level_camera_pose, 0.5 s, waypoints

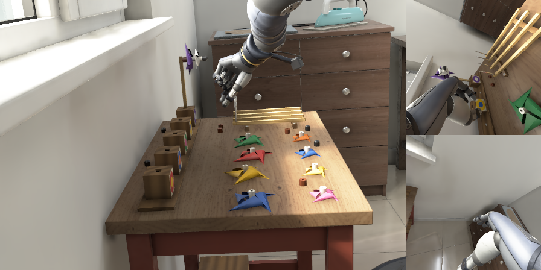R 340 4 1642, 0 100 0, -76 0 65, 96, tips 15 -12 123, 21 106 124, 4 106 125, -13 107 122, -28 104 102. L 32 283 1245, -53 85 0, 16 10 -98, 9, tips 15 -29 125, 15 -64 125, 6 -43 75, -10 -41 66, -22 -39 59. Base. Camera 393, -2 29 96, 100 8 0
R585501660500600500424500565096t500500500i500500500m500500500r500500500l500500500 L508571561447585500516510402009t500500500i500500500m500500500r500500500l500500500 B500500500

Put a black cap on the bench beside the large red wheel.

L473575574447585500516510402010
